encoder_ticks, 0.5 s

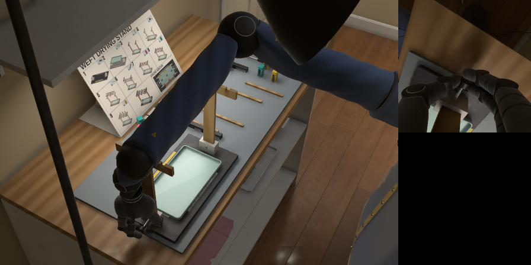R joints 110 -5 -115 83 -71 22 157, 747 204 54, -1 -8 -100, 94 33 -4, 8, tips 0 -19 177, 15 5 176, -15 17 178. Torso joints 627. Base. Camera 248 908 1318, 29 -64 -71, -91 -41 0
3294,1989,745,2994,1237,2302,3837,8,0,-19,177,15,5,176,-15,17,178,627,0,0,2048

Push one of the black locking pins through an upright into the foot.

3301,1969,730,2978,1208,2319,3823,0,0,-13,174,15,6,176,-15,5,174,627,0,0,2048
